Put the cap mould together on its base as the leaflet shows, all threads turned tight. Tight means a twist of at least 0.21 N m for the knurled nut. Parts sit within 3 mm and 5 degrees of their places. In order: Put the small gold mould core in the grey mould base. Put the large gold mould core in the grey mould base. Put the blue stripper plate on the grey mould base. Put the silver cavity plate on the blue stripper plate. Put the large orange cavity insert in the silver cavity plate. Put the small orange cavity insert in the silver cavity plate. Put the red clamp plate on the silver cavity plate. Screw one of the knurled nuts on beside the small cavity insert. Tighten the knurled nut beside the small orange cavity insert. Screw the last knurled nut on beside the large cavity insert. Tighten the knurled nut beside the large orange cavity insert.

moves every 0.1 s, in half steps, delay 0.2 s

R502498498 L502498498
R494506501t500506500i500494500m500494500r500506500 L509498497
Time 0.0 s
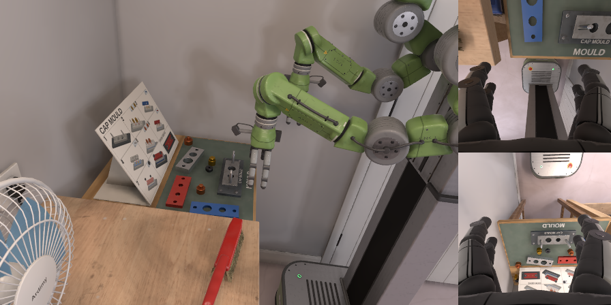C532 R569616512500600500491500400126t518426647i518574647m482574647r482426647e641581506 L535634444500600500509500600126t518574647i518426647m482426647r482574647e605587416

R477516504t500512500i500489500m500489500r500511500 L519500493
R452532508t500511500i500489500m500489500r500511500 L543500483500500498500
R427548514t500509499i500490499m500490499r500510499 L574502470499500496500
R409558521t500506500i500489500m500489500r500511500e419532509 L598516462499500494500
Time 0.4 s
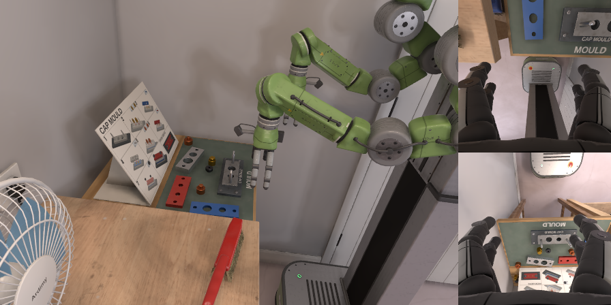C532 R566618513500600500491500400114t518435647i518565647m482565647r482435647e638582506 L537634443500600500509500600126t518574647i518426647m482426647r482574647e606587416

R405558523t500505500i500489500m500489500r500511500 L610538460499500492500
R417550521t500505500i500488500m500488500r500512500 L615564456499500492500
R440536518t500507500i500489500m500489500r500511500e450516508 L613582456499500492500e561510478
R467522515t500508500i500489500m500489500r500511500 L615592456499500492500
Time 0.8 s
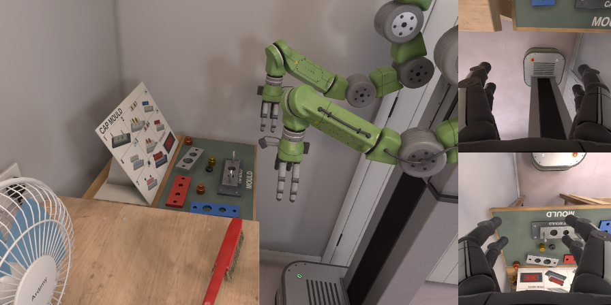C532 R547630517502600500491500400093t518443647i518552647m482552647r482448647e622588508 L557639435504600500509500600126t518574647i518426647m482426647r482574647e623589409

Rt500508500i500488500m500488500r500512500 L615594456499500494500
Rt500508500i500488500m500488500r500512500 L617596457499500494500
Rt500509500i500488500m500488500r500512500 L613594458499500494500
Rt500509500i500495500m500495500r500505500 L611594458499500494500
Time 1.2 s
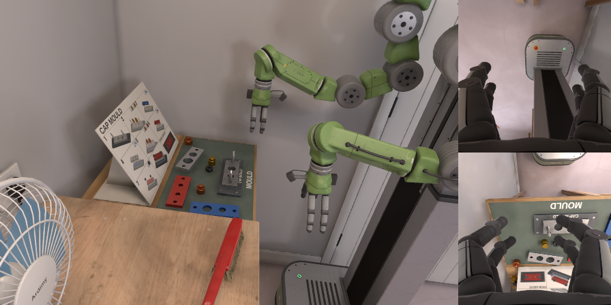C532 R540634519501600500491500400070t518453647i518539647m482539647r482461647e614590509 L581659426510600499509500600126t518574647i518426647m482426647r482574647e645591401

Rt500511500i500495500m500495500r500505500 L611594456499500494500
R498500500t500512500i500496500m500496500r500504500 L606590459501500494500
Rt500504499i500493498m500493498r500507498 L602586460501500494500
Rt500515496i500474492m500474492r500526492 L582568469499500496500
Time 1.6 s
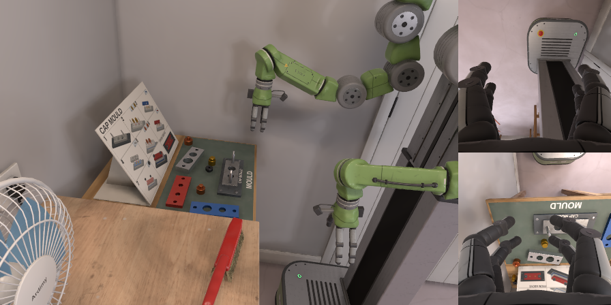C532 R541634519500600500491500400049t518465647i518530647m482530647r482470647e614590509 L605679417515599499509500600126t518574647i518426647m482426647r482574647e662590396

Rt500504500i500499500m500499500r500501500 L552542482
Rt500511498i500489497m500489497r500511497 L524518492
Rt500496502i500512504m500512504r500488504 L507506497
Ri500509502m500509502r500491502 Le520530503
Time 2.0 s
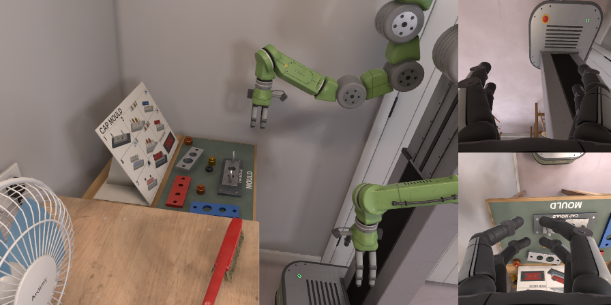C532 R541634519500600500491500400025t518476645i518517644m482517644r482483644e614590509 L620692411517599498509500600126t518574647i518426647m482426647r482574647e672589397

Le518530503
hold
hold
hold
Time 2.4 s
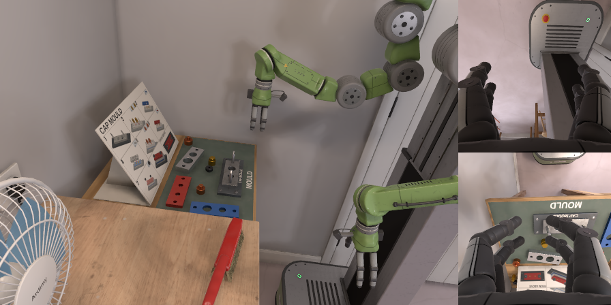C532 R540634519500600500491500400037t518473647i518526646m482526646r482474646e614591509 L620692411517599498509500600126t518574647i518426647m482426647r482574647e672588397

B504500500
B513500502
B525500503
L494500499 B537499505
R488506502 B546499506
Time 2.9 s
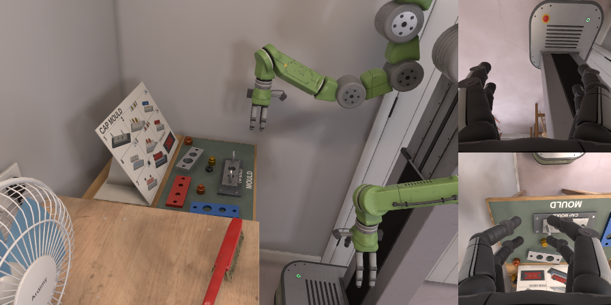C532 R539634519500600500491500400038t518473647i518527646m482527646r482473646e612591510 L619692411517599498509500600126t518574647i518426647m482426647r482574647e670589397

B552499507
B555500506
B554500506
B549500506
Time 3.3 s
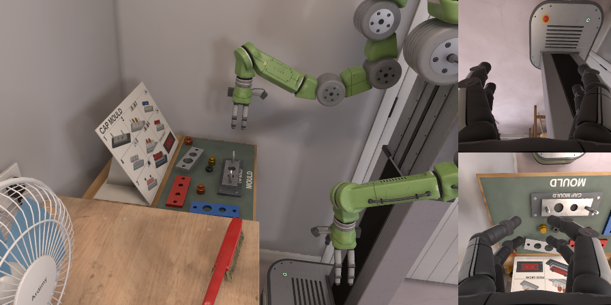C532 R519634519500600500493500400038t518473647i518527646m482527646r482473646e593591511 L600692413517599499507500600126t518574647i518426647m482426647r482574647e653589400

B542499506
B531499504
B520500503
hold
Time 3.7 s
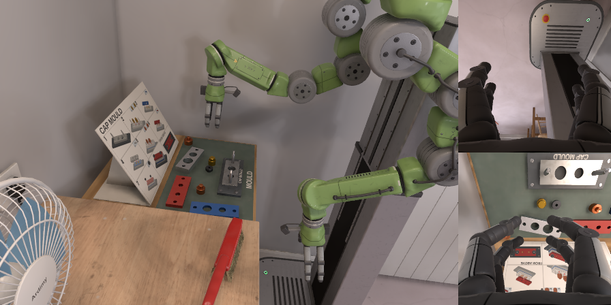C532 R496635519501600500495500400038t518473647i518527646m482527646r482473646e571590512 L580692414517598499506500600126t518574647i518426647m482426647r482574647e633588402

hold
B500500500
R504504499 L502504500
R496522501e496518501 L496520501e496522501
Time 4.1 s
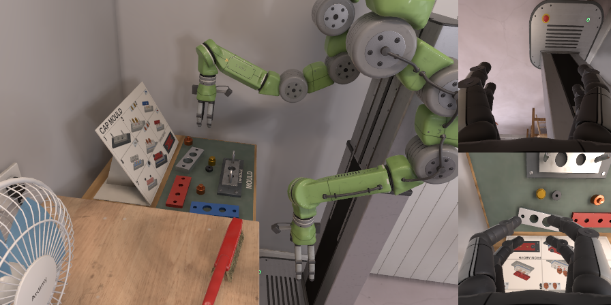C532 R491635519500600500495500400038t518473647i518527646m482527646r482473646e566590512 L575692414517598499505500600126t518574647i518426647m482426647r482574647e629588402

R492540501e498534500 L494536501e498536502
R496550501e500546500 L496548499e498544502
R500548500e500546500 L500548500e498546502
R504544501e500546500 L504546501e500546500
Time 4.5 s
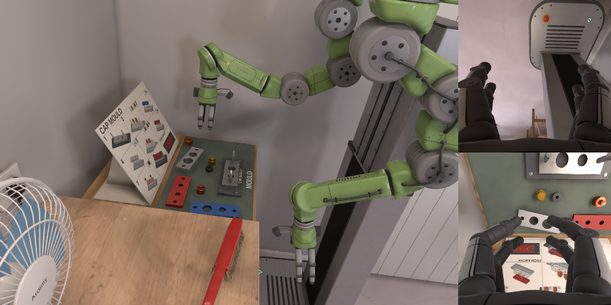C532 R492639519500600500495500400038t518473647i518527646m482527646r482473646e566594512 L575696414517599499505500600126t518574647i518426647m482426647r482574647e628592402

R504536499e500542500 L504538501e502542498
R502522498e498530500 L502522500e504530499
hold
hold
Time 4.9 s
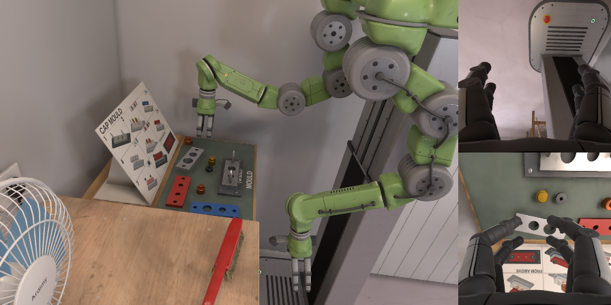C532 R491648519500600500495500400038t518473647i518527646m482527646r482473646e566604512 L575706414517599499505500600126t518574647i518426647m482426647r482574647e627602402

hold
hold
hold
R499500508500508500500t500494500i500506500m500506500r500494500
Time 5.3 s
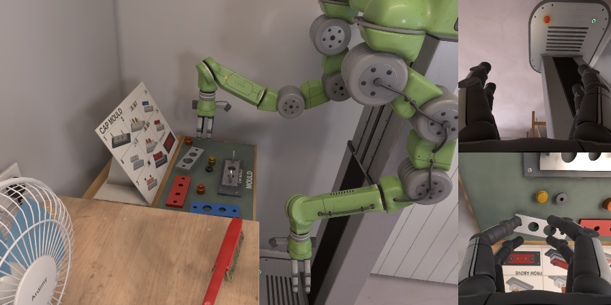C532 R491649518500600500495500400038t518473647i518527646m482527646r482473646e565605512 L575707414517599499505500600126t518574647i518426647m482426647r482574647e628603402

R493500519500520502500t500489500i500512500m500512500r500488500
R483500542501546506500t500485500i500516500m500516500r500484500
R473500564503572509500t500483500i500518500m500518500r500482500
R466502580505590509500t500482500i500518500m500518500r500481500 L500500500
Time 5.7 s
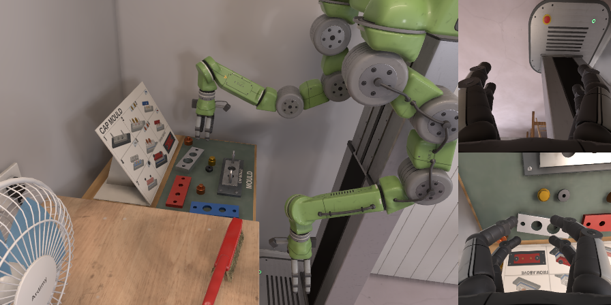C532 R490649521499600500485500401053t518465647i518534647m482534647r482466647e565606512 L575707414517599499505500600126t518574647i518426647m482426647r482574647e628603402

R463502585507596509500t500482500i500519500m500519500r500481500
R463502589511600510500t500483500i500519500m500519500r500482500
R463502587511600508500t500484500i500518500m500518500r500482500
R464500581511594506500t500488500i500514499m500514499r500486499
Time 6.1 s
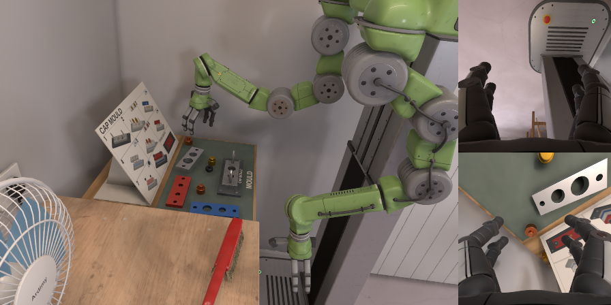C532 R483650538495600506427500432098t518443647i518556647m482556647r482443647e559609516 L575707414517599499505500600126t518574647i518426647m482426647r482574647e628603402

R468500572512584504500t500493500
R477500551508558501500t500495500r500497500
R489500527506532501500t500498499
R496498510504514503500i500501500m500501500
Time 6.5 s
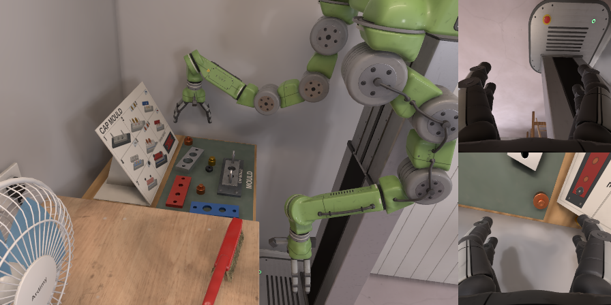C532 R475650555499599516401501490126t518428647i518573646m482573646r482427646e548609522 L575707414517599499505500600126t518574647i518426647m482426647r482574647e628603402

R502498500
hold
hold
Rt500500501
